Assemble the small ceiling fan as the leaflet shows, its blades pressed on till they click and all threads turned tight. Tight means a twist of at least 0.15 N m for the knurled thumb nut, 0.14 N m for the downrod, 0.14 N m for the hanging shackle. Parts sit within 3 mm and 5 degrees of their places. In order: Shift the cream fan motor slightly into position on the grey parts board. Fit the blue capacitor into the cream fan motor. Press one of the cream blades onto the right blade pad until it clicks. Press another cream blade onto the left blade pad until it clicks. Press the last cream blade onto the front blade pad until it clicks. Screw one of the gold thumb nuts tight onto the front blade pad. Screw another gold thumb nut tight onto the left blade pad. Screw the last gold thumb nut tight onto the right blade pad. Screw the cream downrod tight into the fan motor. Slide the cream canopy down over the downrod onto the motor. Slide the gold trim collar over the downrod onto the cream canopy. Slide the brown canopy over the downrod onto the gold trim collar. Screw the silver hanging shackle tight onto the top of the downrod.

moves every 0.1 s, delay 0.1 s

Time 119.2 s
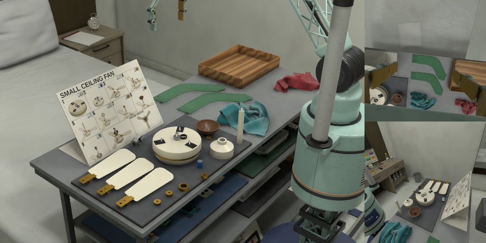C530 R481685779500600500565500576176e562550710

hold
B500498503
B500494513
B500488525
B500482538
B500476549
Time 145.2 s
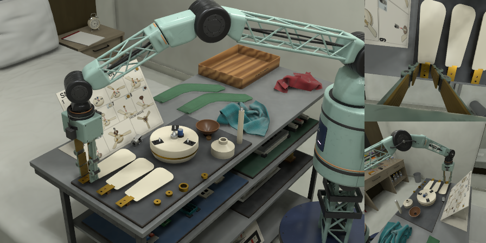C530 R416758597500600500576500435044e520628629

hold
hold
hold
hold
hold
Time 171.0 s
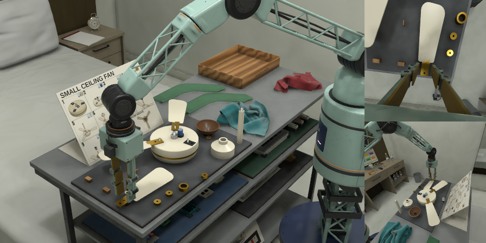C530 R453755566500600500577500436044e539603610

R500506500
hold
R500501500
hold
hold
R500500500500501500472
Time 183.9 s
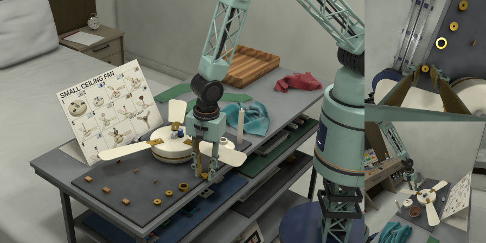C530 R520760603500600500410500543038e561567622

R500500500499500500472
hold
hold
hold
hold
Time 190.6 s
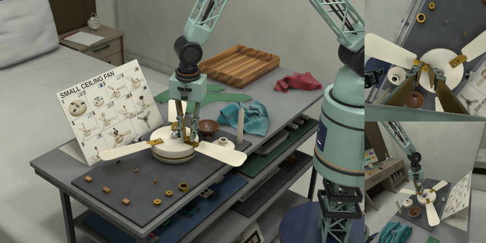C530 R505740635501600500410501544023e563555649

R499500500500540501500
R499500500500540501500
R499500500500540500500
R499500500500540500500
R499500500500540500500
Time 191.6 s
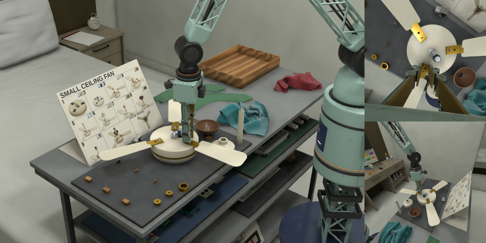C530 R505741635500600501541499591023e563555649

R499500500500540500500
R499500500501540501500
R499500500500540500500
R499500500500540500500
R499500500500540500500
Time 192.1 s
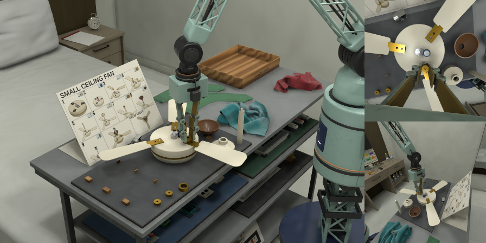C530 R505741635501600500593499536023e563555649

R499500500500540501500
R499500500500540501500
R499500500500540500500
R499500500500540500500
R500500500500540501500
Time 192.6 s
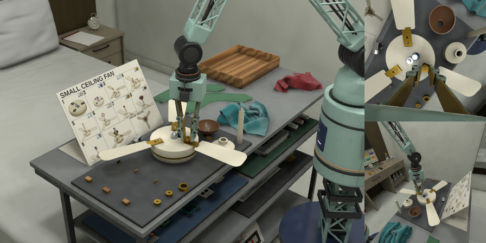C530 R505741635501600500592499461023e563555649

R500500500500540501500
R500500500501540500500
R500500500501535500510
R500500500500520500509
hold
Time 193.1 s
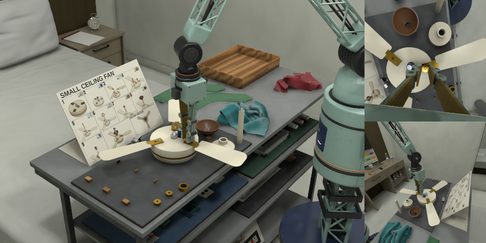C530 R505741635500600500545500411025e563555649

hold
R500500500500494500500
R500500500500480500500
R500500500500467500500
R500500500500461500500
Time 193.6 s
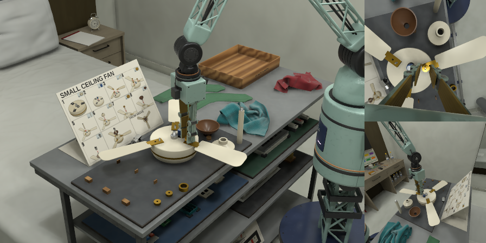C530 R505741635501600500561500421032e563555649

R499500500500460500500
R500500500500461500500
R500500500500461500500
R500500500500461500500
R500500500500461500500
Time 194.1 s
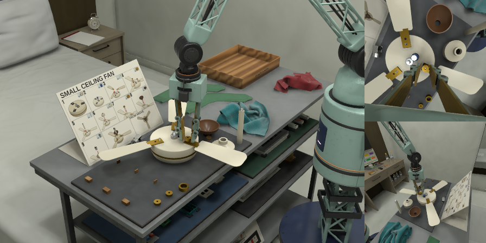C530 R504741635500600500599500484032e563555649

R500500500500461500500
R500500500500461500500
R500500500500461499500
R500500500500461499500
R500500500500461500500
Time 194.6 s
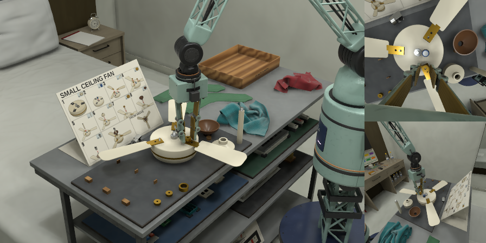C530 R504741635500600501583499556032e563555649

R500500500500461500500
R500500500500461500500
R500500500500461500500
R500500500500461500500
R500500500500461500500
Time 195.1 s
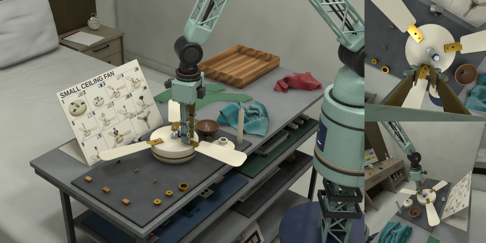C530 R505741635500600501521499598032e564555649

R500500500500461499500
R500499500500461499500
R500500500500461500500
R500500500500461500500
R500500500500461500500
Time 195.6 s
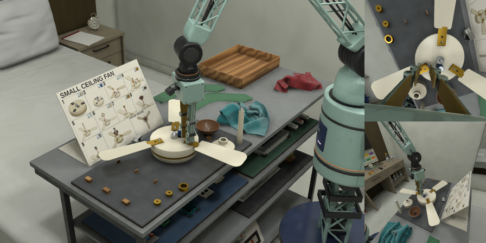C530 R505741635500600501448500586032e563555649

R500500500500461500500
R500500500500461500500
R500500500500461500500
R500500500500461499500
R500500500500461499500
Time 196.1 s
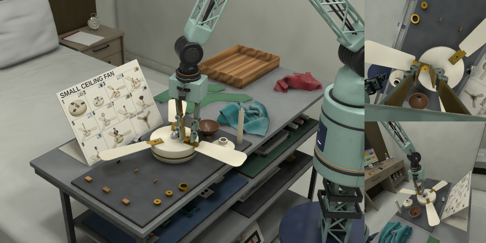C530 R505741635500600501404500527032e563555649

R499500500499461500500
R500500500499461500500
R500500500500461500500
R500500500500462500500
R500500500500462500500
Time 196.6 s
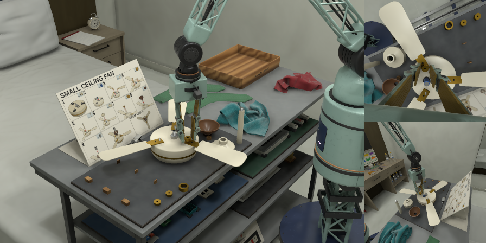C530 R504741635500600500412500453032e563555649

R500500500500469500500
R500500500500484500500
R500500500
hold
hold
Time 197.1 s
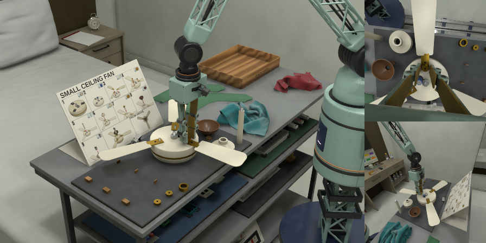C530 R504741635500600500434500425032e563555649

R500500500500500500486
hold
hold
hold
hold
hold
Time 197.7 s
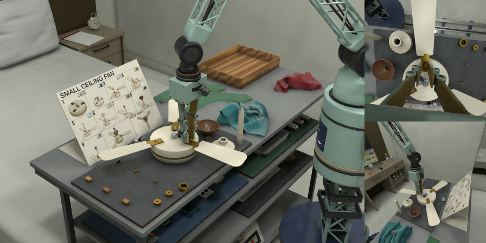C530 R505741635500600500434500425024e563555649

R500500500500508500493
R500500500500524500504
R500500500500535500500
R500500500500538500500
R500500500500539500500
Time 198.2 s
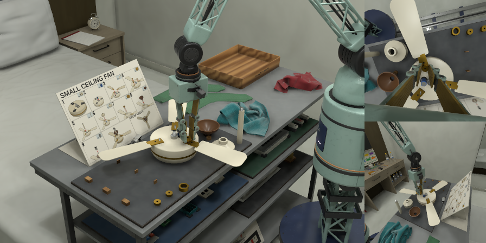C530 R505741635500600500407500462023e563555649

R500500500500539500500
R500500500500539500500
R500500500500540500500
R500500500500539500500
R500500500500539500500
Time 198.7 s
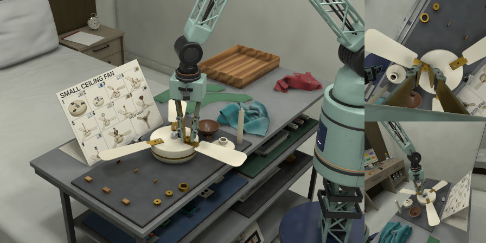C530 R505741635500600500407500536023e563555649

R500500500501539500500
R500500500501539500500
R499500500500539500500
R499500500500539500500
R499500500500539501504
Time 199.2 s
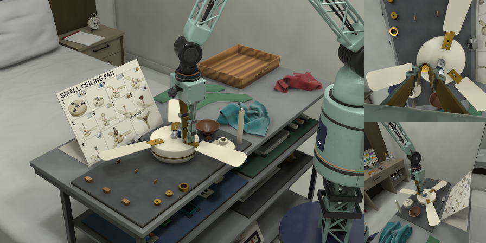C530 R505741635501600501464500593023e563555649

R500500500500539501500
R499500500500539501500
R499500500500539500500
R499500500500539500500
R499500500500539500500
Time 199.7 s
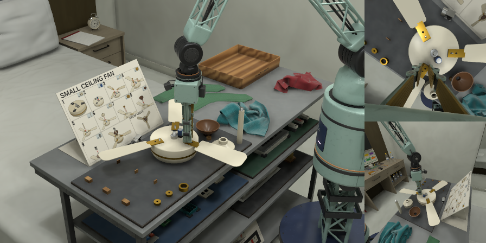C530 R505741635500600500531500595022e563555649

R499500500500539500500
R499500500500539500500
R499500500500539500500
R499500500500539501500
R499500500501540501500
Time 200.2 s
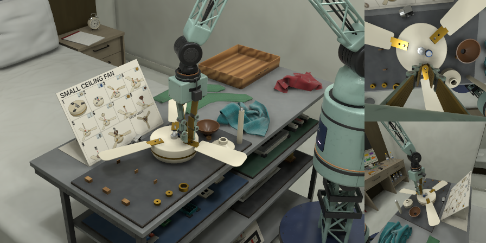C530 R505741635500600500587500549022e563555649

R499500500500540500500
R499500500499539500500
R499500500500539501500
R500500500501539501500
R500500500500539500500
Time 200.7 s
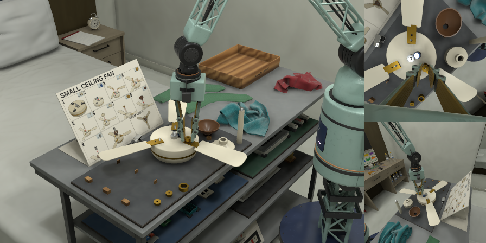C530 R505741635500600501597500475022e563555648

R499500500499539500500
R499500500500539500500
R500500500501539500500
R500500500500539501510
R500500500500529501500
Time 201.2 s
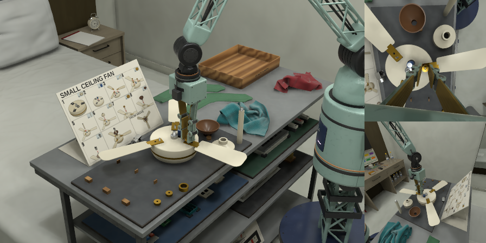C530 R505741635500600500553500415022e563555649

R500500500500512500500
R500500500500502500500
hold
R500500500500489500500
R500500500500473500500
